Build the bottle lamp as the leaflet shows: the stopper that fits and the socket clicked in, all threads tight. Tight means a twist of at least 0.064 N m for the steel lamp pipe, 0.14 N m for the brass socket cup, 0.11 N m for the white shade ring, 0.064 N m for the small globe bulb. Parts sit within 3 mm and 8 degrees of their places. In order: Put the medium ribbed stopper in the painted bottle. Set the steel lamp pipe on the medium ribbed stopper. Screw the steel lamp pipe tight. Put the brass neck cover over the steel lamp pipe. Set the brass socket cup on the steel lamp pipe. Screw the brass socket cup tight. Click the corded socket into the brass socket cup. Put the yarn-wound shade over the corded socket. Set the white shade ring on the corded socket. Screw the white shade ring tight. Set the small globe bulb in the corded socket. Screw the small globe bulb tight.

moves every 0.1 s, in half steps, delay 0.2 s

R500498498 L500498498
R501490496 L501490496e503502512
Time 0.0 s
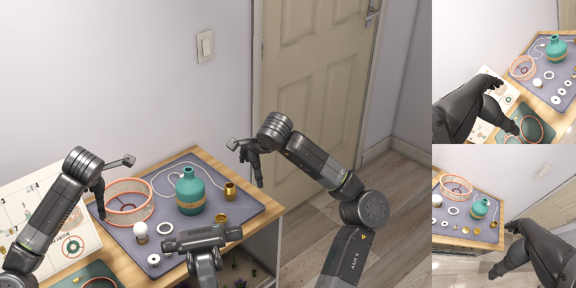C536 R521717519500600500468500595096t515488623i521606624m504606625r487607622l472604602e588716476 L420715490500600500532500405096t515512623i521394624m504394625r487393622l472396602e389712416

R502472491502500500500e493490506 L502472491502500502500e502500518
R503450487502500502500e491476506 L503452487e507488521
R503438487502500502500e488464503 L503438487e513476520
R502434491e485454497 L503434493502500500500e519470522
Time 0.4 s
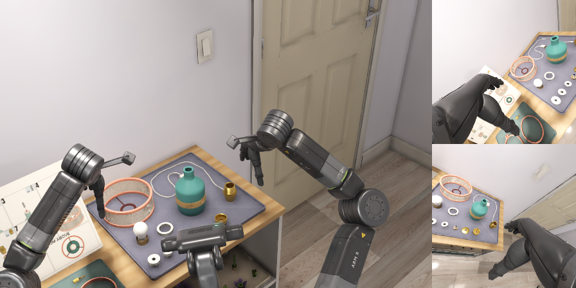C536 R521712518500600501468499595096t515488623i521606624m504606625r487607622l472604602e587714477 L421710489499600501532501405096t515512623i521394624m504394625r487393622l472396602e389711419

R500446498e488454494 L500444498e518470516
R498456502e492458494 L500456502500500500500e515470511
R498456502e496456491 L498458500e516468507
R498456500e496456491 L500458502e516468507
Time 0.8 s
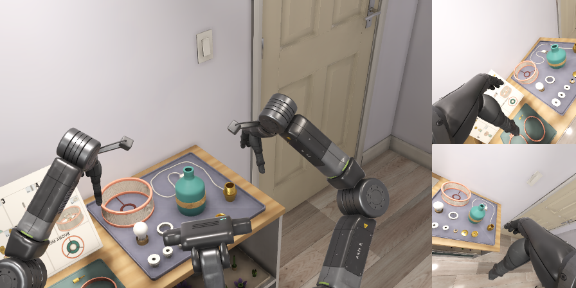C536 R521701517499600501468499595096t515488623i521606624m504606625r487607622l472604602e586706476 L421700488500600502532502405096t515512623i521394624m504394625r487393622l472396602e392706421

R498456500e494456491 L498456500e518470508
R499462504e492462494 L499462504498500500500e519476512
R497474507498500498500e495468495 L497476507e518486515
R497492507e498482498 L497494507498500498500e514502515
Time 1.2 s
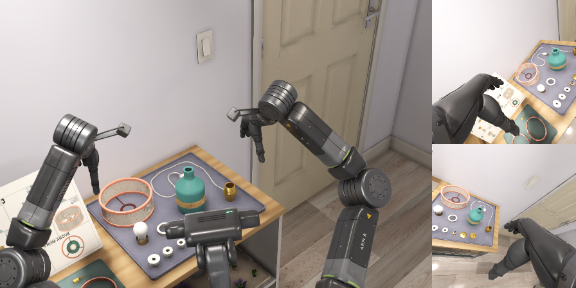C536 R521693517499600501468499595096t515488623i521606624m504606625r487607622l472604602e585698474 L421691489500600502532502405096t515512623i521394624m504394625r487393622l472396602e395700422

R497500505e497494503 L497502505e505508515
L498504500
R500496498
hold
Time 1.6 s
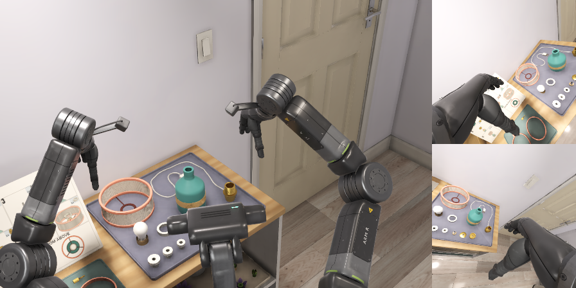C536 R521692519500600500468501595096t515488623i521606624m504606625r487607622l472604602e585693473 L420690490500600500532500405096t515512623i521394624m504394625r487393622l472396602e397699424

hold
B501499501
B504494504
B510487508
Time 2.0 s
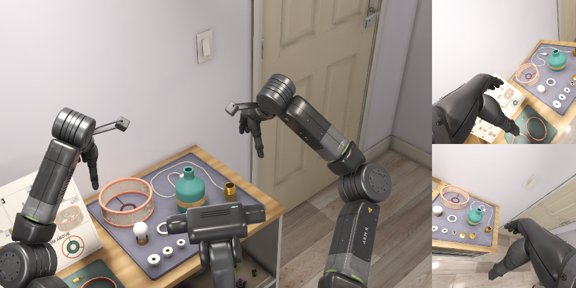C536 R521692519500600500468500595096t515488623i521606624m504606625r487607622l472604602e584694473 L420690490500600500532500405096t515512623i521394624m504394625r487393622l472396602e397700424

B517479513
B523472518
B528465523
B533459527
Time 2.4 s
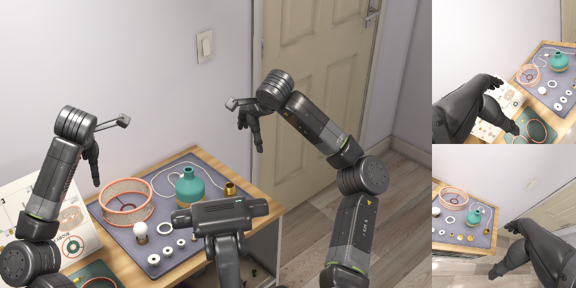C536 R520691525500600500465500594096t515488623i521606624m504606625r487607622l472604602e585694480 L421690494500600500535500406096t515512623i521394624m504394625r487393622l472396602e400700427

B538454531
B541450533
B544447535
B545446536
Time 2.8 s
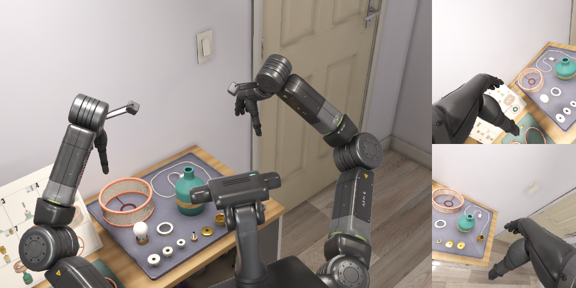C536 R519691545500600500458500591096t515488623i521606624m504606625r487607622l472604602e588694504 L423690506500600500542500409096t515512623i521394624m504394625r487393622l472396602e406700437

B545446536
B546445537
B544447536
B542449534
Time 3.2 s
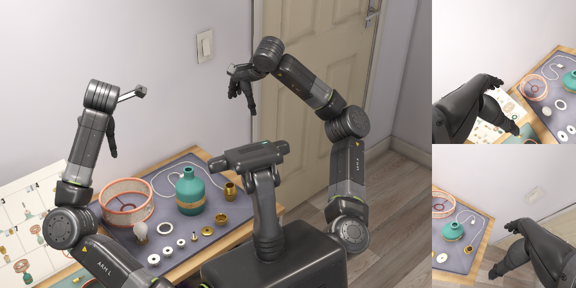C536 R516692571500600500448500586096t515488623i521606624m504606625r487607622l472604602e588694536 L424690522500600500552500414096t515512623i521394624m504394625r487393622l472396602e415700451

B539452531
B535458528
B530463525
B525469521
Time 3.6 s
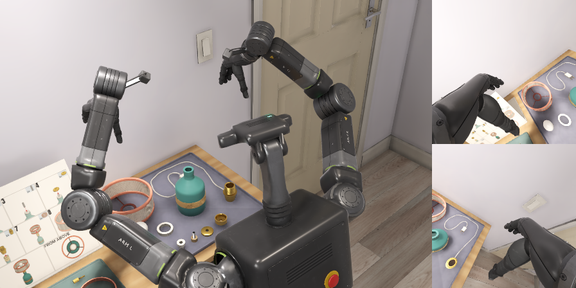C536 R510692595500600500441500580096t515488623i521606624m504606625r487607622l472604602e585694567 L424690537500600500560500420096t515512623i521394624m504394625r487393622l472396602e421699465

B519476515
B513483511
B506492506
hold
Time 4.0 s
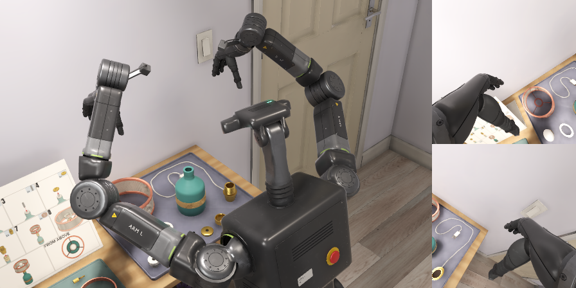C536 R505692608500600500436500577096t515488623i521606624m504606625r487607622l472604602e581693588 L422690545500600500564500423096t515512623i521394624m504394625r487393622l472396602e425699475

hold
hold
hold
hold
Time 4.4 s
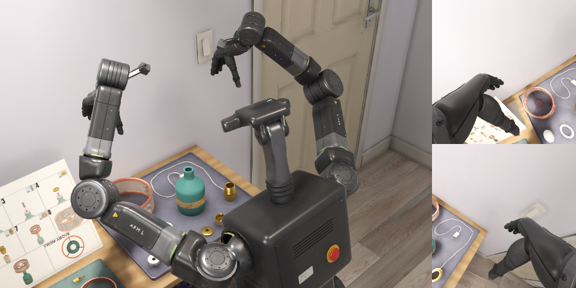C536 R505691607500600500435500576096t515488623i521606624m504606625r487607622l472604602e581693589 L422690544500600501565500424096t515512623i521394624m504394625r487393622l472396602e425699475

hold
hold
hold
hold
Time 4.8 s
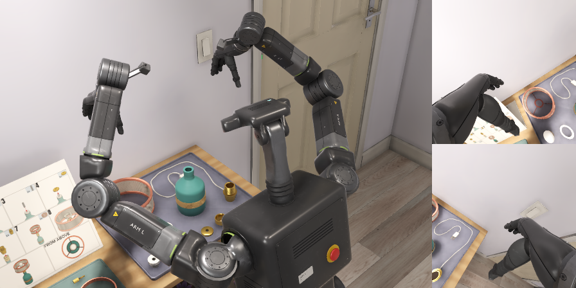C536 R505692608500600500436500576096t515488623i521606624m504606625r487607622l472604602e581694589 L422690545500600500565500424096t515512623i521394624m504394625r487393622l472396602e425699475

R500498498
R497500497497502503500
R492500494495502507500
R487502489492504512500
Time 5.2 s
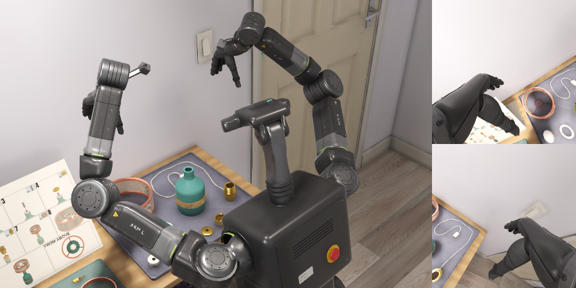C536 R505692608500600500436500576096t515488623i521606624m504606625r487607622l472604602e581694589 L422690545500600500565500424096t515512623i521394624m504394625r487393622l472396602e425699475

R482502485489504515500e504502501
R478502482485506518500e506502501
R473502479482506520500e506502501
R470502474477508524500e505506503 L502498498
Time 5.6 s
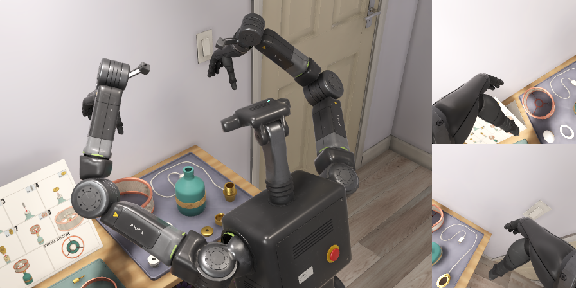C536 R501692606490599492438500579096t515488623i521606624m504606625r487607622l472604602e582694589 L422690545500600500565500424096t515512623i521394624m504394625r487393622l472396602e425700475

R467502471473510525500e505508503
R466498467467512528500e507506503
R463500463461514529500e509512504
R462494459458514532500e511510504
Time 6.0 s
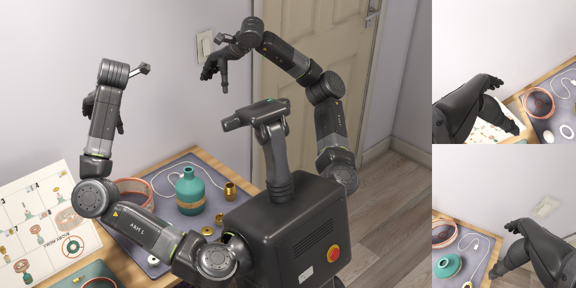C536 R495693601476595479442503581096t515488623i521606624m504606625r487607622l472604602e583695590 L422690545500600500565500424096t515512623i521394624m504394625r487393622l472396602e425699475

R463492455452516531500e511512504
R463488453443518531500e511512504
R465482454437520530500e511512504
R467478454431520530500e513512503
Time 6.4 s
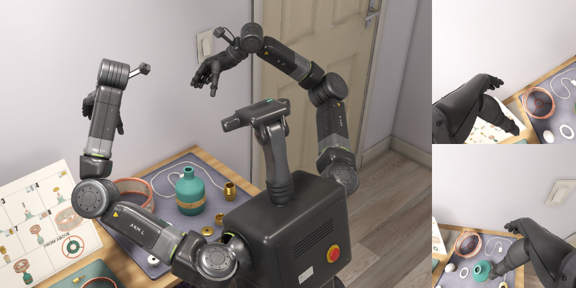C536 R486692592454577456449518584096t515488623i521606624m504606625r487607622l472604602e585697590 L422690545500600500565500424096t515512623i521394624m504394625r487393622l472396602e425700475

R472474455424522527500e515518505
R474470459415522525500e515518505
R479464462409524522500e519518504
R483464469402522520500e517520504
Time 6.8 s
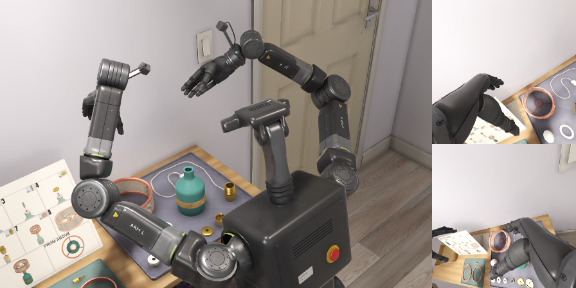C536 R479686582434539435454548575096t515488623i521606624m504606625r487607622l472604602e588700591 L422690545500600500565500424096t515512623i521394624m504394625r487393622l472396602e425700475

R487460478395522517500e519516502
R489458488388520513500e519518502
R495456495381518510500e519518502
R501450506373516510500e520518500
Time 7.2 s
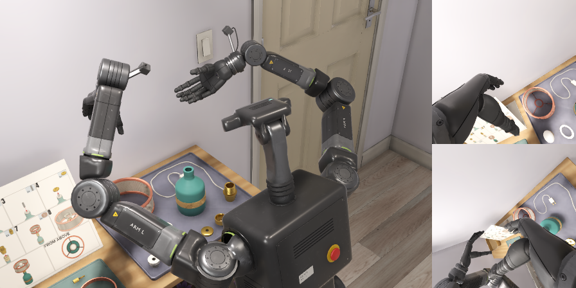C536 R475677577422484439455581537096t515488623i521606624m504606625r487607622l472604602e592703592 L422690545500600500565500424096t515512623i521394624m504394625r487393622l472396602e425699475

R510444516365512512500e524512497
R517438531356510514500
R527430545350506517500
R537430555355504522500
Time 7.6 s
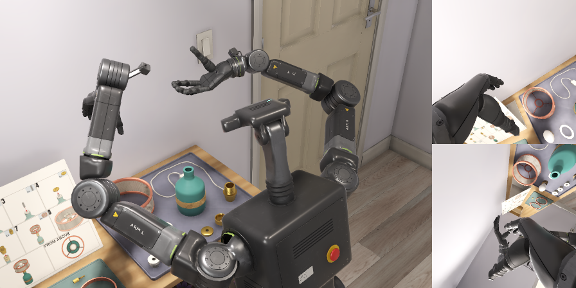C536 R475665581421441483449579466096t515488623i521606624m504606625r487607622l472604602e596705592 L422690545500600500565500424096t515512623i521394624m504394625r487393622l472396602e425700475

R545432566365504528500
R552442568377506529500
R556456569387508527500e523502493
R558470565397510523500e521502493
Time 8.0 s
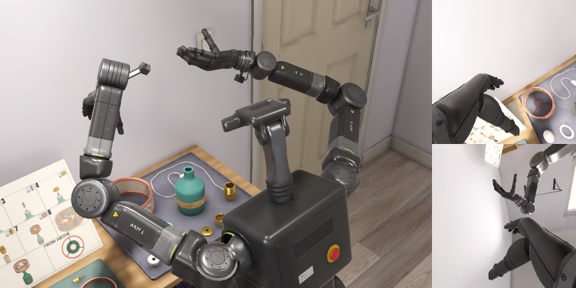C536 R483653596431444546440510421096t515488623i521606624m504606625r487607622l472604602e601707591 L422690545500600500565500424096t515512623i521394624m504394625r487393622l472396602e425699475

R555492562403510517500e519502494
R552512550407510513500e519504494
R550530538410510508500e519504494
R545550525412510501500e517504494
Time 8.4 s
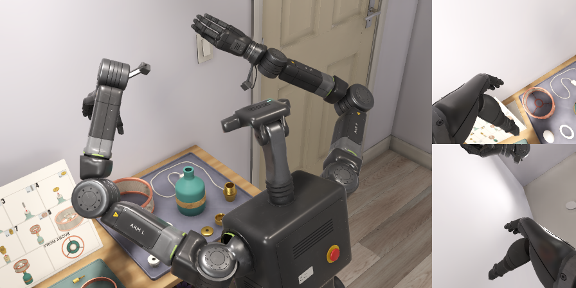C536 R494650610441480578438449440096t515488623i521606624m504606625r487607622l472604602e606707589 L422690545500600500565500424096t515512623i521394624m504394625r487393622l472396602e425700475

R543558511415510494500e517496492
R542572497420508489500e517498492
R541578481423506486500e519500492
R542582468428506481500e517500492
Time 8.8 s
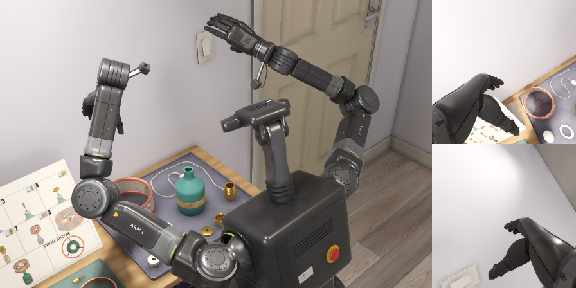C536 R503662615447529580435426483096t515488623i521606624m504606625r487607622l472604602e610708588 L422690545500600500565500424096t515512623i521394624m504394625r487393622l472396602e425700475

R542578458434504478500e513498493
R544576447439502475500e511498493
R546572440445502473500
R547566436451500474500
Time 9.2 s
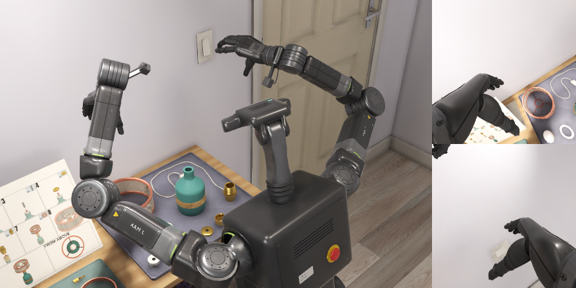C536 R512680609456569557426435520096t515488623i521606624m504606625r487607622l472604602e614708586 L422690545500600500565500424096t515512623i521394624m504394625r487393622l472396602e425700475

R549560436455500473500
R550554438459498472500
R552546439463498471500
R550540442469498472500
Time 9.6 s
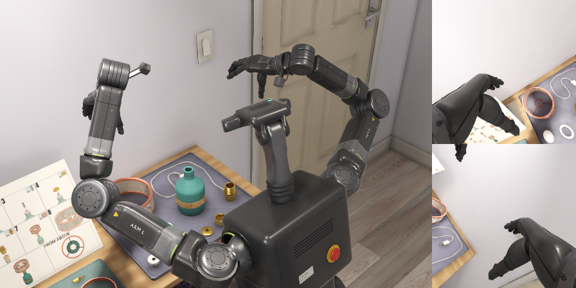C536 R522695596470590531417459538096t515488623i521606624m504606625r487607622l472604602e618709585 L422690545500600500565500424096t515512623i521394624m504394625r487393622l472396602e425699475

R547532446474498475500
R542526452479498478500
R538520461483498479500
R533516466486496483500
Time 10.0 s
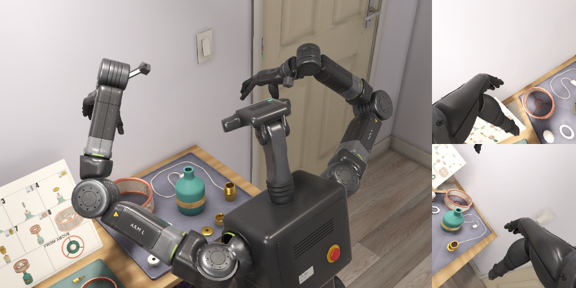C536 R533703584486598511411483543096t515488623i521606624m504606625r487607622l472604602e620709583 L422690545500600500565500424096t515512623i521394624m504394625r487393622l472396602e425699475

R528512471488498484500
R521508477492498490500
R515504484494498493500
R508502490
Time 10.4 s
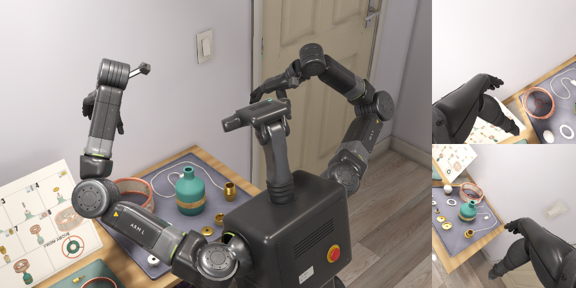C536 R540707578498600502410497543096t515488623i521606624m504606625r487607622l472604602e621709583 L422690545500600500565500424096t515512623i521394624m504394625r487393622l472396602e425699475

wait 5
R499496496
hold
hold
R501496496
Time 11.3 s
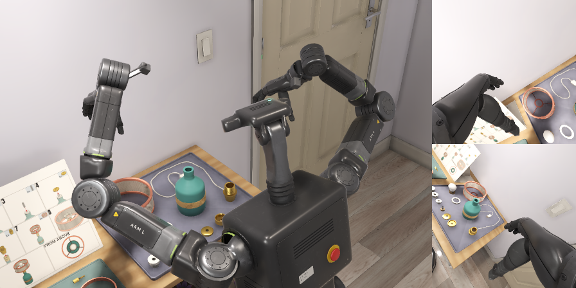C536 R541707576499600500409500542096t515488623i521606624m504606625r487607622l472604602e621709583 L422690545500600500565500424096t515512623i521394624m504394625r487393622l472396602e425699475

R501496496500500498500
hold
hold
Ri498500500m500487500r500495501
Ri496500500m500461491r500472499l501485506
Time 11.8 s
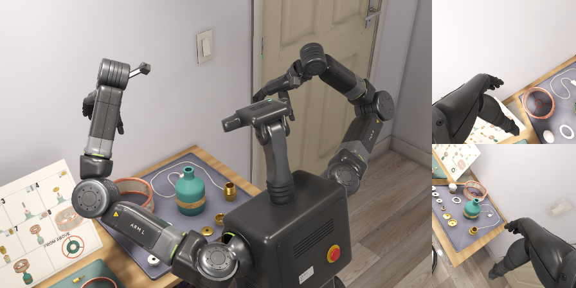C536 R541707576500600500409500542096t515488623i521606624m504606625r487607622l472604602e621709583 L422690545500600500565500424096t515512623i521394624m504394625r487393622l472396602e425699475

Ri495500500m501444468r501440477l505454502
Rm502455454r502442452l507437477
Ri498500500m502478461r505468448l506454454
Rm501495480r502494469l504483458
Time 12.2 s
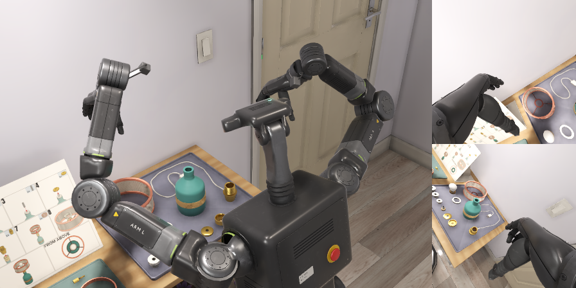C536 R541707576500600500409500542077t515488623i517605624m505555604r485557610l473570608e621709583 L422690545500600500565500424096t515512623i521394624m504394625r487393622l472396602e425699475

Rr500500490l501500481
Rr500500498l500502495
R490500494t500504501i500496501r500500499l501501497 L502502489500502500500
R470508484t500510502i500490502r500500499 L510510469500506500500e482504463
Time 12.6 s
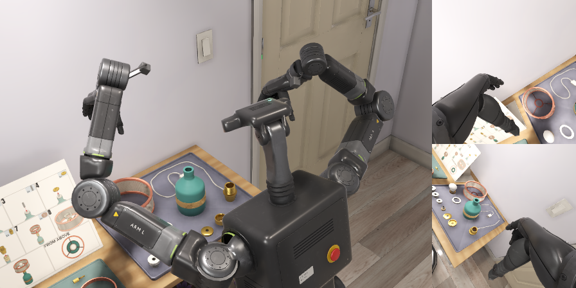C536 R541707576500600500409500542072t515488623i515606624m506544575r490540568l479539562e621709583 L422690545500600500565500424096t515512623i521394624m504394625r487393622l472396602e425699475

R444516471t500512501i500489501 L518522445500512500500e470504431
R421522460t500513500i500487500 L523530421500518500500e465508405
R408526455t500510500i500489500 L531536409500522500500e469506388
R401534450500502502500t500511500i500488500 L535542400500522500500e474508373
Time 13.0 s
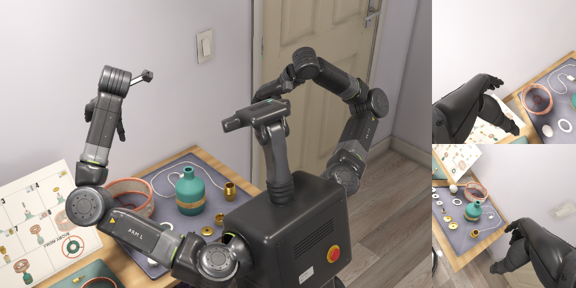C536 R534709573500600500409501542055t515499625i515594626m506544575r490540566l479539559e617707585 L425693539500600500560500420096t515512623i521394624m504394625r487393622l472396602e422700469

R401538450t500513500i500488500 L537544400500522498500e484508372
R403538450500502500500t500503500i500498500 L537542400500524498500e491516379
R404544448500504500500t501518498i501483498m500500498r500501498l500500499 L539542399500524498500
R408550445t500501500i500497500m500500499r500500499l500499500 L536542404500524498500
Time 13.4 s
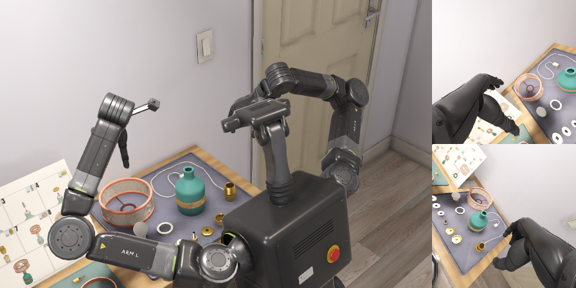C536 R512717563500600500410500543033t515514625i515579625m506544575r490540566l479539559e597700590 L432702517499600500546501411096t515512623i521394624m504394625r487393622l472396602e416702440

R414554443t499502500 L532538413500522498500
R419556442500502502500t499496500m500500501r500500501l500500501 L528532424500518500500
R425560439500504502500 L526526435500516500500
R430564434 L523522446498512500500
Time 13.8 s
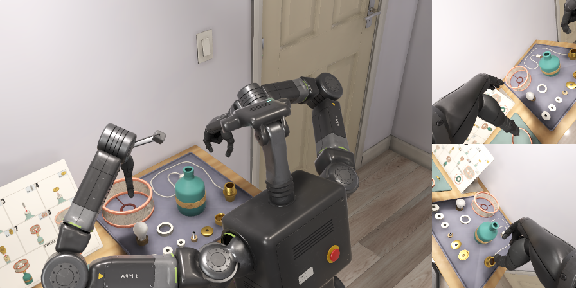C536 R496726553501600500410501544027t515518624i516575625m506544574r490540566l479539559e581697591 L437710502500600501534501406096t515512623i521394624m504394625r487393622l472396602e416708426

R434566433500502500500 L516514462498508498500
R437568430500502500500 L510506479
R441568429500504500500e399510469 L505500495500502500500
R443570427e401510463
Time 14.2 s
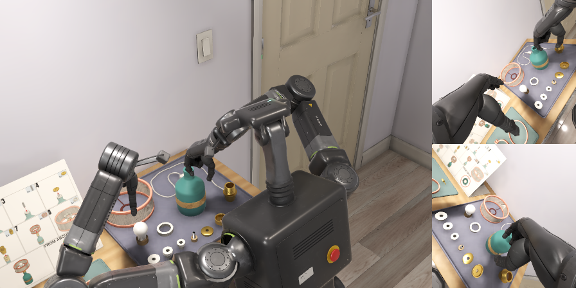C536 R482739540501600500411501546028t515517624i516576625m506544574r490540566l479539560e560698588 L441714492500600500527500404096t515512623i521394624m504394625r487393622l472396602e418713415

R445570426 Le502498498
R445568426498502502500 L504496499
R448564425498504502500
R451566429
